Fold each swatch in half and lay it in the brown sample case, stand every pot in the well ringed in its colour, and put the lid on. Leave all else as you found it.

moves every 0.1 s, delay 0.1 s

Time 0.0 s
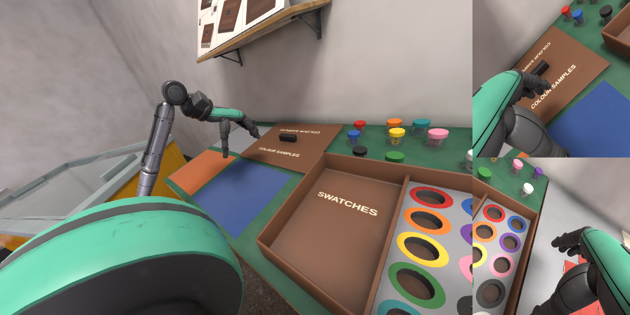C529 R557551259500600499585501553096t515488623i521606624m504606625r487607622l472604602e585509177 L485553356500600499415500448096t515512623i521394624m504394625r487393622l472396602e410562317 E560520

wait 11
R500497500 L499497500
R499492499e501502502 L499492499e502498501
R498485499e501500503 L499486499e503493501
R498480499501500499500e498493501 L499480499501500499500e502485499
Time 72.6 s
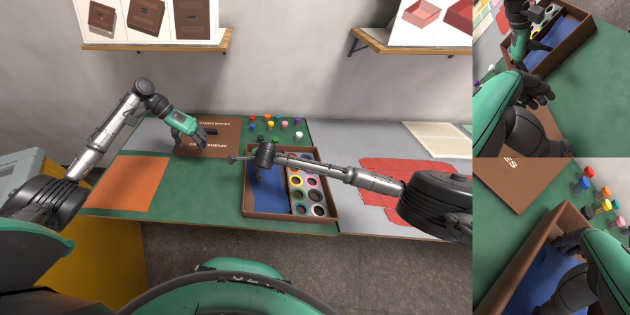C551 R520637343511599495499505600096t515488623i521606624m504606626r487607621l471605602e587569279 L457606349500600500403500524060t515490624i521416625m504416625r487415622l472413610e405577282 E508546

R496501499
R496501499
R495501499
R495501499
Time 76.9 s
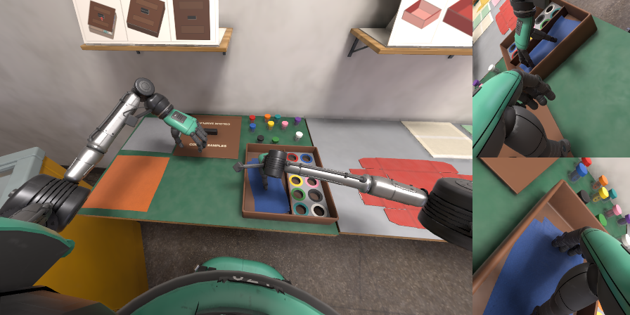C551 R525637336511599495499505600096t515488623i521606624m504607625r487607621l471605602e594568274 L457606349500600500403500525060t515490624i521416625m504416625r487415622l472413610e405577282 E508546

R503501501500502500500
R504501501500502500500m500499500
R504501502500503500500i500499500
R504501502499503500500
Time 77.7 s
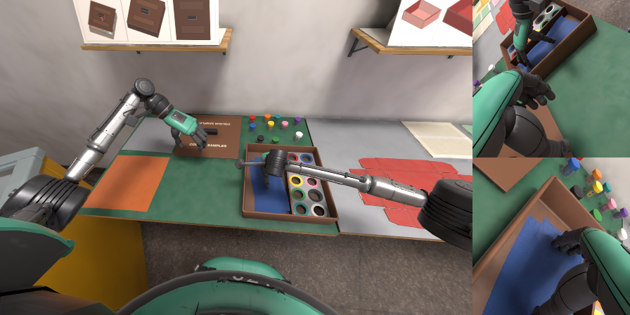C551 R528637337510599495505505600096t515488623i521605624m504606625r487607621l471605602e595568274 L457606349500600500403500524060t515490624i521416625m504416625r487415622l472413610e405577283 E508546

R504501501499502500500
R504499501499502500500t500501500i500498500m500499501r500498500l501499501
R502492500i500499501m500498501
R501483500t500502501i500498501m499497500r500497500l500498501e504491503
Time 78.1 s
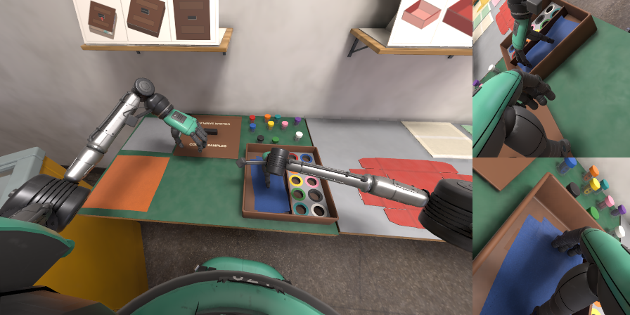C551 R529637338510599494507505600096t515489623i521604624m505606626r487606621l472604602e595568274 L457606349500600500403500524060t515490624i521416625m504416625r487415622l472413610e405577283 E508546

R500477500500499500500
R500476499501496500500t500503501i500497501r500497500
R497476496501493501500t500506502m500501500r500495500l500497502
R494475492500490502500t500510502i500501500m501500500r500497500l500498501
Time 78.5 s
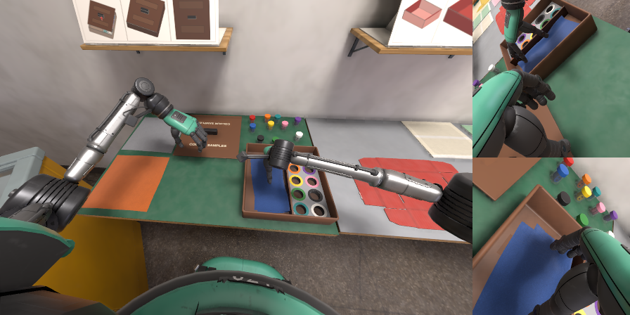C551 R529628337510599495504504600095t515491624i521600626m504603626r487603621l472602603e597565274 L457606348500600500403500525060t515490624i521416625m504416625r487415622l472413610e405577282 E508546

R491475488500488502500t500501500i500499500m500497500l500499501
R487475485501487502500t500503501i499500500m500499500r500499500l501498501
R484478481501486502500t500497499i500501500m500499500e508489498
R481479479500485503500t500500499i500497499m500496499r500497500l500498501
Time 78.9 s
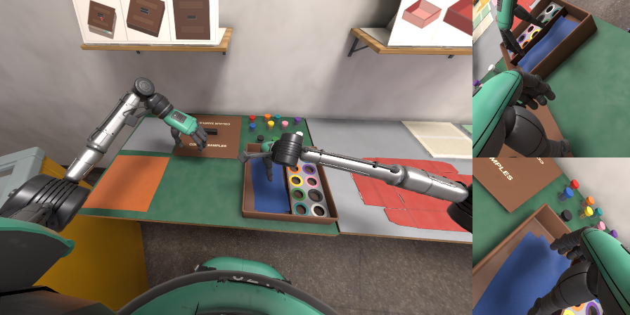C551 R524617331507600498484503599090t515496625i520601626m504602626r487600621l472599605e602560272 L457606348500600500403500524060t515490624i521416625m504416625r487415622l472413610e405577282 E508546

R479482479500485503500i501498500m500496500
R477486481500485503500i500497499m500495500r500497500l500498501
R477489484500484502500i500498499
R476491486500483501500t500502499i500496500m500496500r500497500l500498501
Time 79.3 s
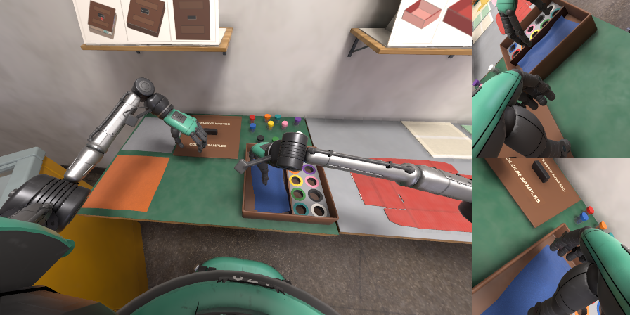C551 R515611324504600499463502593085t515497625i521596625m504597625r488596621l472597606e603558273 L457606349500600500403500524060t515490624i521416625m504416625r487415622l472413610e405577282 E508546

R475493487500483501500t500502500i500499500m500499500
R473495488500484501500t500509501i500495501m500497500r500497500l500497501
R472495489500484501500t500501500i500499500m499500500l500498501
R470495490499484501500t500506501i500497501m500498500r500497500l500498501e487497513
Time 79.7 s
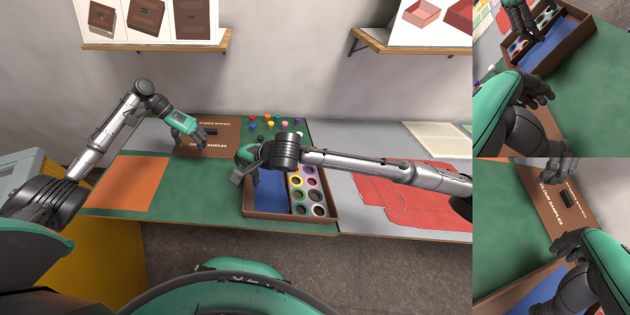C551 R505609319503600500445501583077t515502625i521593626m504594625r488594621l472594607e600558275 L457606349500600500403500524060t515490624i521416625m504416625r487415622l472413610e405577282 E508546

R470495491499485501500t500499500i500500499m500498500e485496514
R470496492500485501500t500501500i500499500m500499500r500497500l500497501e483498513
R470497492500486501500t500507500i500497500m500498500e482499512
R470497493500486501500t500501499i500497500m500495500r500497500l500498501
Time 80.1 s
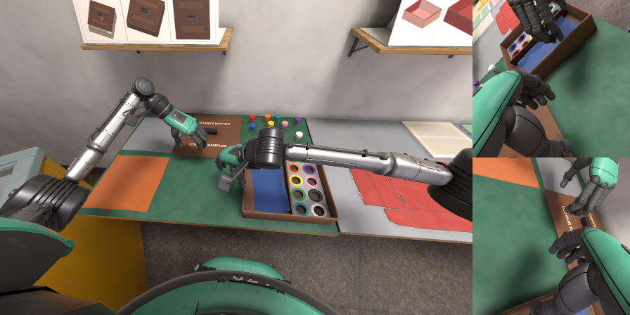C551 R492607315502600500426501567073t515504625i521591626m504592625r488590621l472591608e592557282 L457606349500600500403500524060t515490624i521416625m504416625r487415622l472413610e405577282 E508546

R471498494500487501500t500501499i500496500
R471498495500488501500t500501500i500499500m500499500r500497500l500497501
R473499496499490501500t501510500i500495500m500497500
R475498497500490501500t500504500i500496500m500496500r500497500l500497500
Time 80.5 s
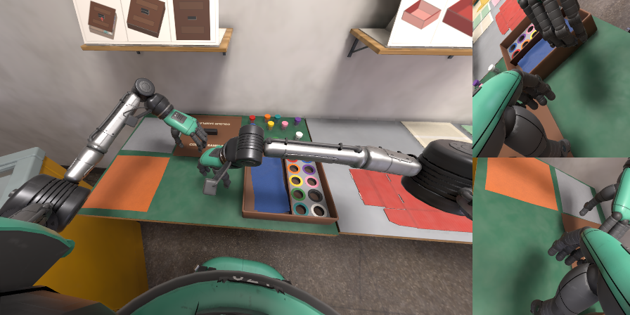C551 R480607313501600500416501554065t515508625i521587626m504588625r488587621l472588609e584557286 L457606349500600500403500524060t515490624i521416625m504416625r487415622l472413610e405577282 E508546

R478499497500491501500t500503500i500498500m500498500
R482499498500493501500t500498500i500499500m500498500
R489500499500496501500t500498500
hold
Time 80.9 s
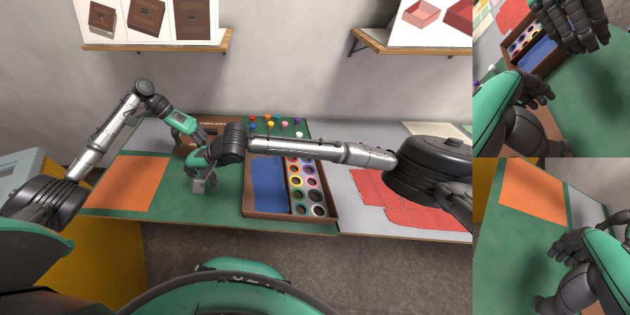C551 R472606312500600500411500545059t515510625i521584626m504585625r488585621l472587609e578557289 L458606349500600500403500525060t515490624i521416625m504416625r487415622l472413610e405577282 E508546

R500500500
R501500500500500500500
hold
R500499500
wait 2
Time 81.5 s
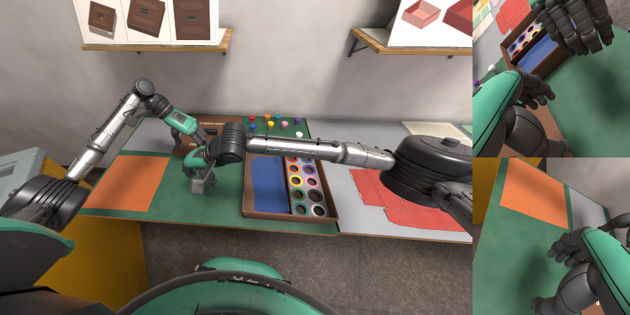C551 R472607312500600500410500545060t515509624i521584626m504585625r488585621l472587609e578557289 L457606349500600500403500524060t515490624i521416625m504416625r487415622l472413610e405577282 E508546

B501503504
B504513517
B507527535
B510541551
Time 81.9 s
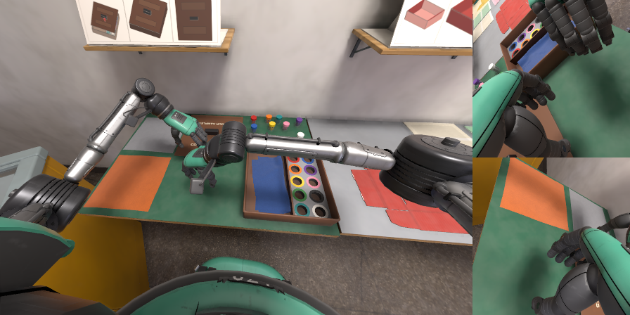C551 R472606313499600500411499545060t515509624i521584626m504585625r488585621l472587609e576557289 L457606349500600501403500525060t515490624i521416625m504416625r487415622l472413610e404577283 E508546

R493502502 B511550562
B512555568
B511553567
B510546559
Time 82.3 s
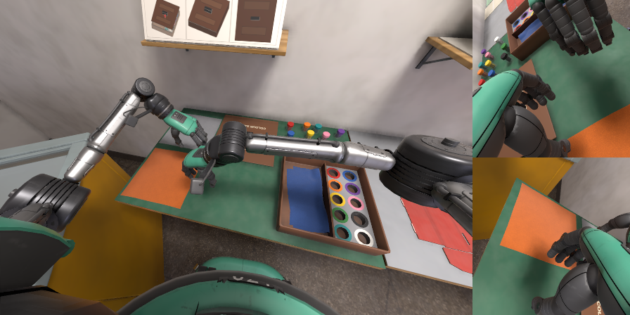C551 R472607312500600500410500545060t515509624i521584626m504585625r488585621l472587609e578557288 L458607348500600500403500524060t515490624i521416625m504416625r487415622l472413610e406577282 E508546

B508535545
L503498498500501501500 B505521528
hold
hold
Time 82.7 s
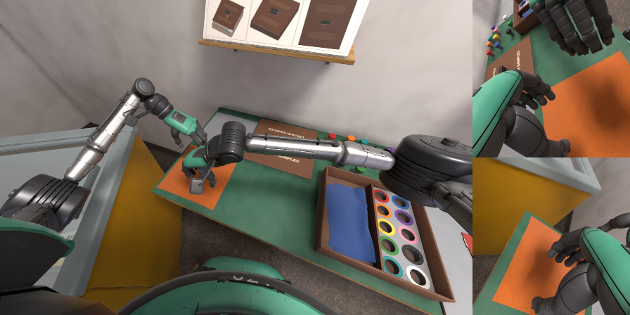C551 R473607312501600500410501545060t515509624i521584626m504585625r488585621l472587609e579557288 L458607348501600500403501525060t515491624i521416625m504416625r487415622l472413610e407577282 E508546

hold
hold
hold
hold
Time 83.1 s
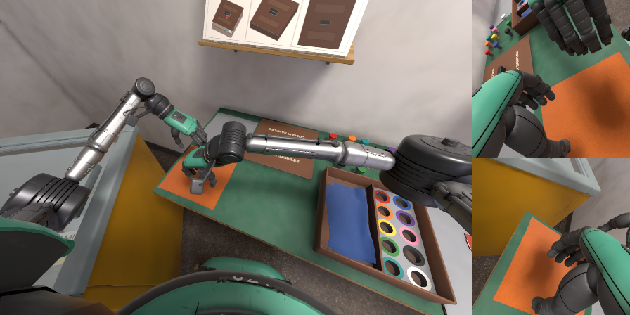C551 R472606313500600500411500545060t515509624i521584626m504585625r488585621l472587609e577557289 L457606349500600500403500525060t515491624i521416625m504416625r487415622l472413610e405577283 E508546

hold
hold
hold
hold
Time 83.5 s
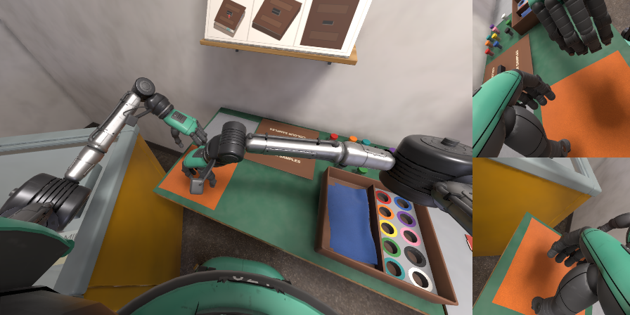C551 R472606312500600500411500545060t515509624i521584626m504585625r488585621l472587609e578557289 L457606349500600500403500525060t515491624i521416625m504416625r487415622l472413610e406577283 E508546

R496503502 L502502503500501500500
R493506504500499500500 L505505505
R491508506 L507508507500502500500
R490509506500499500500 L508509508500502500500
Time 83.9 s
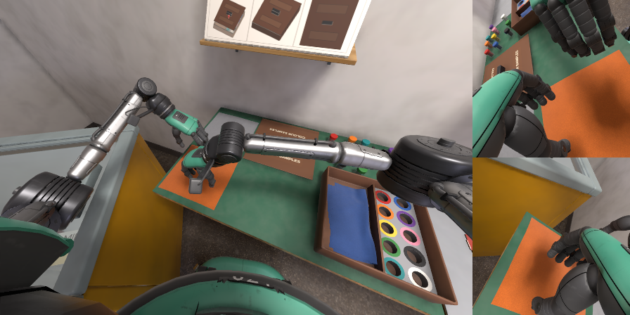C551 R471608313500600500410500544060t515509624i521584626m504585625r488585621l472587609e576558289 L458607350500600500403500526060t515491624i521416625m504416625r487415622l472413610e407577284 E508546

R489511507500499500500 L508510509500503500500
R487513507500498501500 L509511509500503499500
R487514508 L509513510500503499500
R487515507501498500500 L510514510500503500500
